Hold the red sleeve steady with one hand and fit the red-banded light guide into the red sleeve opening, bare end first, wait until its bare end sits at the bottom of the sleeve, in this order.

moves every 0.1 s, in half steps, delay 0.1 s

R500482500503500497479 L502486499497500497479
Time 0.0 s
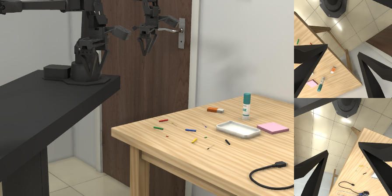C515 R462582619499600499526501596066 L504584711499600501527499596066

R512490501502502495500 L507492486495510498500
R530500504501504493500 L518502466492528501500
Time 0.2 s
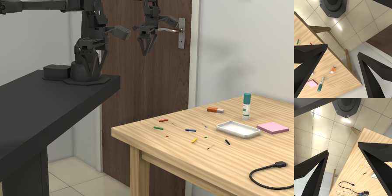C515 R462582619499600499526501596049 L504584711499600501527499596066

R553514505499508487500 L529514443487552506500
R575524506498512486500 L537526422482576508500
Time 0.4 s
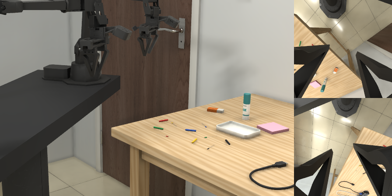C515 R464583620500600499527501596045 L504584709498600500535501594046

R585530508496514482500 L540530412478590510500
R589530508496514482500 L541534410475596509500
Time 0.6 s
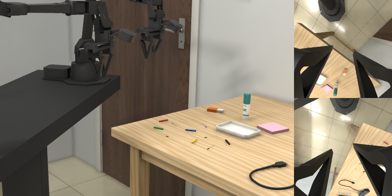C515 R469586620503600498530501595045 L507587704494600496554506584045

R590532510495514480500 L540536408473598508500
R590532510497514479500 L537538411470598507500
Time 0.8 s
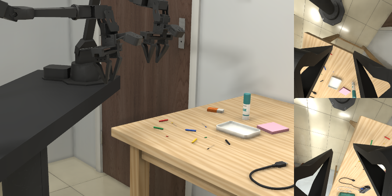C515 R475589621506600496533502594045 L510590697490599492574513566045

R590534510496514477500 L534540415467598504500
R588536511496516477500 L535540421465598500500
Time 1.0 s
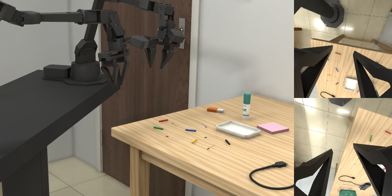C515 R481593621510599494537502593045 L512594690485598488589518541045

R586538512496516476500 L533540426462596499500
R583540513497516475500 L532538429460596498500
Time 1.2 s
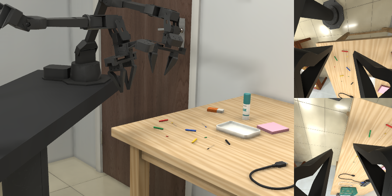C515 R487597622515599492541501591045 L514598684481597484597521514045

R580542512497516475500 L531540431458594495500
R576544514497516475500 L529540437456594494500
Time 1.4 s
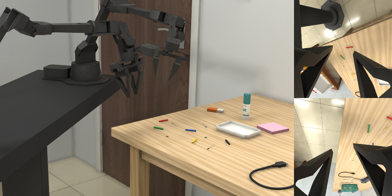C515 R493601623520597490545500589045 L517602679476595480597521485045

R572548514498516472500 L528540439452592491500
R569550513498516472500 L526542445451592489500
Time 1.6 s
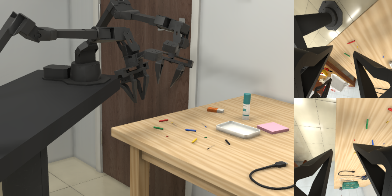C515 R498606624525596487549499587045 L519607674472593477589517458045

R563550513498514472500 L524540450450586487500
R559548513499512474500 L521538458452580486500
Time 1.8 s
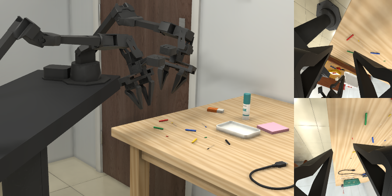C515 R503611624530594485553497585045 L520611670467591473576508435045

R548540509 L517534464460562489500
R539530504 L513532466473538493500
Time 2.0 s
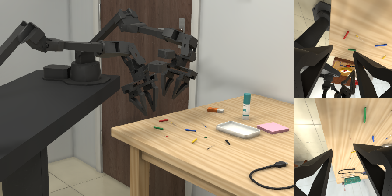C515 R507617625535592483556494583045 L522616667463588469556494417045

R529514502500500491500 L509522472485518496500
hold
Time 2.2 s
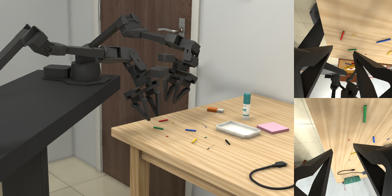C515 R509620625536592483556494583045 L522619665462587468551490414045

R513490501 L503494488
R507488501503502497500 L501488493497500499500
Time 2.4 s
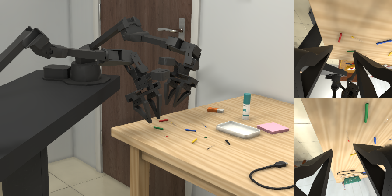C515 R510622625536591482556494583045 L523621664462586467550490414045

R503486503 L502488495
hold
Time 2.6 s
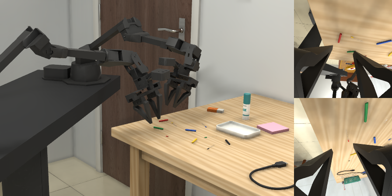C515 R510622625537591482556494583045 L523621664461586468550490414045

hold
hold
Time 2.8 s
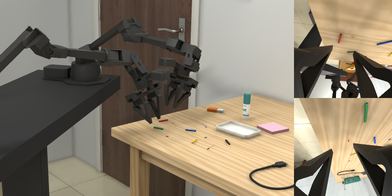C515 R510622625537591482556494583045 L523622664461586468550490414045

hold
R530502498501500497469 L485474485493502494471
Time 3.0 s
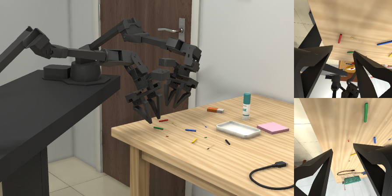C515 R510622625537591482556493583045 L523622664461586468550490414045

R554518493 L465476476490504492500
R570540490503498497500 L449514475491506495500
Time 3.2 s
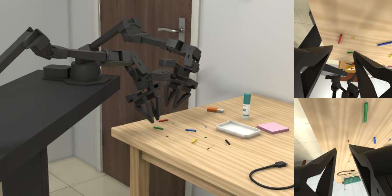C515 R512623625537591482556494583014 L521625664460586469550491414045

R569548489 L449534475492506497500
R550536493 L465530481
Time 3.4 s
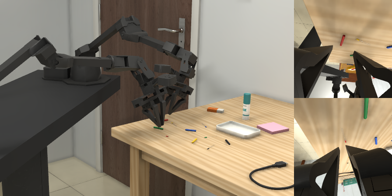C515 R516627624537591483555494583014 L517628663460586469548491413037

R531514497
R516496502 L498488490
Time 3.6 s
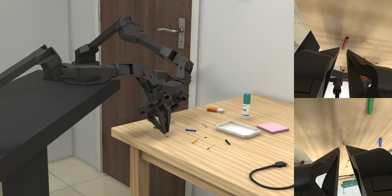C515 R519632623536591483555494583014 L514633662459586469547490412016

R511486504 L506476493
L506472493497500497500
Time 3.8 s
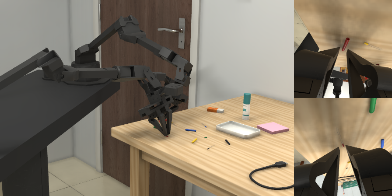C515 R520633623536592483555494583014 L514634662460586469547490413016

hold
hold
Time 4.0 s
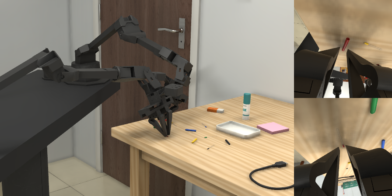C515 R520633623536592483555494583014 L514634662459586469547490412016

L507474492
hold
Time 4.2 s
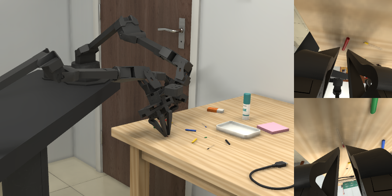C515 R520633623536592483555494583014 L514633662459586469547491412016

hold
R514478507501498493500 L508480494496500495500
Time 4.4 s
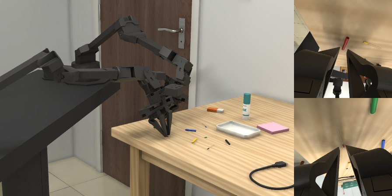C515 R520633623536592483555494583014 L514633662460586469547490412016

R519478507502496490500 L509482496495502494500
R519482507 L506490495
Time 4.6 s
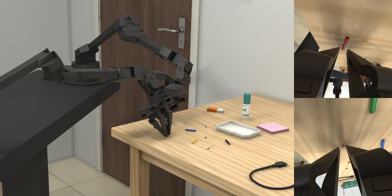C515 R520633623537591483555493583014 L514633662460586469547490412016

R517486508 L505498496497500497500
hold
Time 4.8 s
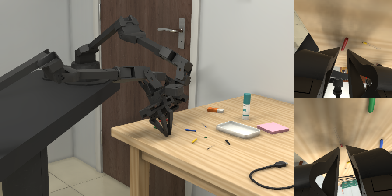C515 R521633623538591483554493584014 L515634662460586468547489412016

R511484506502500495500 L502494495
R511484504
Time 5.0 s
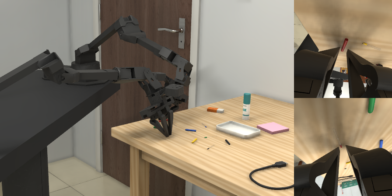C515 R521634624538591483554492584014 L515634662460586468547489412016

hold
hold
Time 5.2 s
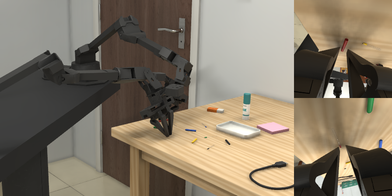C515 R522634624539591484554492584014 L515634662460586468547489412016

R508484503502500495495 L502494495497500499494
hold
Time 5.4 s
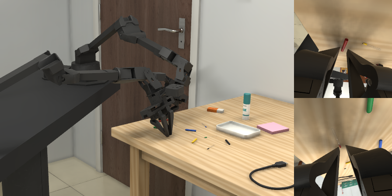C515 R522634624539591484554492584014 L515634662460586468547489412016

R507484501502500495497
L502492495497500499497
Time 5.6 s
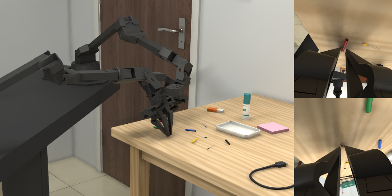C515 R522634624539591484554492584003 L515634662460586468547489412011

R504482500501500497497
L502492495497500499497
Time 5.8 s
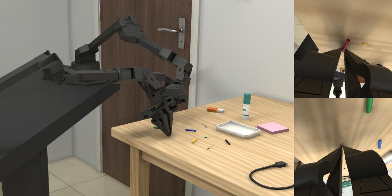C515 R522634624540590484554492584003 L515634662460586468547489412006

hold
R505482502501500497504
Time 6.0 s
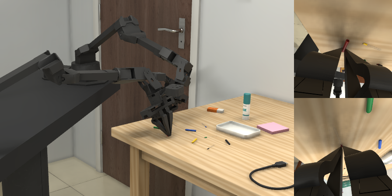C515 R522634624540590483554492584002 L515634662460586468547489412005

L502492495497500497504
hold
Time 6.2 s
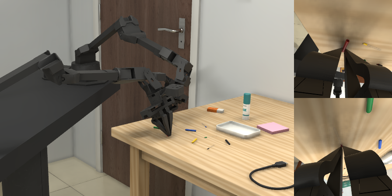C515 R522634624539590483554492584002 L515634662460586468547489412005

R505484502503500497500
hold
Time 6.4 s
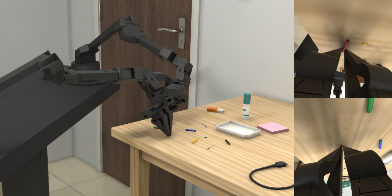C515 R522634624539590483554492584002 L515634662460586468547489412005

hold
R505482502
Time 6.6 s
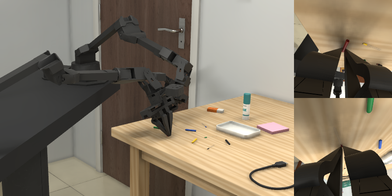C515 R522634624539590483554492584002 L515634662460586468547489412005

hold
hold
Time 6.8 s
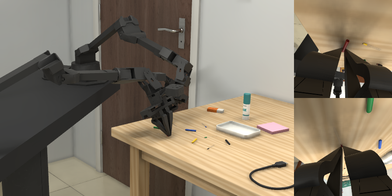C515 R522634624540590483554492584002 L515634662460586468547489412005

R498434510505502496500 L508450490495500494500
R490392517511504495500 L513412485492498493500
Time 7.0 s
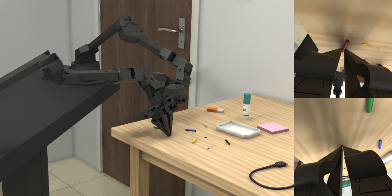C515 R522634624540590483554492584002 L515634662460586468547489412005

R483368525536512506500 L512392484494488496500
R483358536563522518500 L510382483494478501500
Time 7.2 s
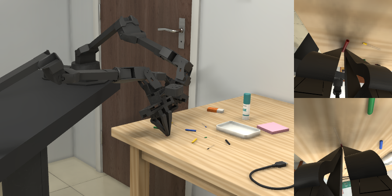C515 R520633624537591483555493583002 L515633662460586468548490413005

R477390537578534533500 L511382480494464505500
R473430534582542546500 L512388477493454510500
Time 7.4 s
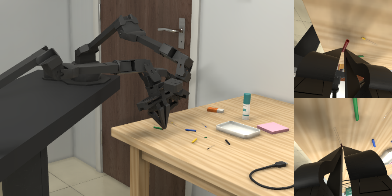C515 R517627627529596496561485578002 L515629661460586467553492416005

R470438540582548551500 L511398475495448513500
R466436546579550554500 L511402475494446516500
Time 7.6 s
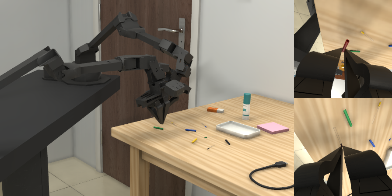C515 R515623630517598514572478566002 L515624660461584463564496423005

R467424550579552554500 L508402474495446518500
R474398553578554553500 L508404474496446520500
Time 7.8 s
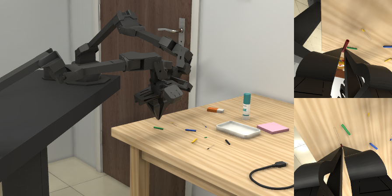C515 R512621633504595532584479550002 L515621659461582459574501433005

R474394553574556552500 L506404475496446521500
R476384554571558551500 L506408475496448521500
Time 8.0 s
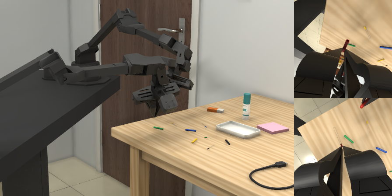C515 R508619638493584553595490529002 L515618657462580454585510448005

R475384557568560553500 L506408475495448522500
R474394555566562558500 L506410475495450522500
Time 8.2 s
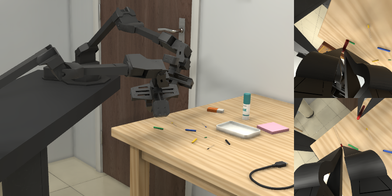C515 R505615642489573568599502513002 L515616655463578450590518461005

R474402555563562562500 L506410475494450525500
R475406557561562563500 L506412475494450527500
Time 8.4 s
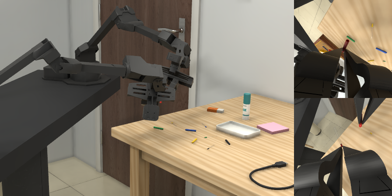C515 R503613645489563577599516502002 L515614654463576447592524470005

R478410554557562564500 L504412474494452527500
R480412553555562565500 L504414474495452528500
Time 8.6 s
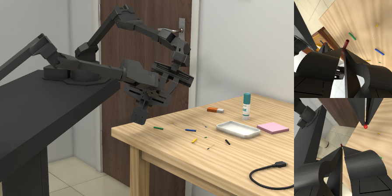C515 R501611649492549587593535489002 L515612652464574443593533483005

R481414550554562568500 L502416475493454529500
R486416548553562568500 L502418475493454529500
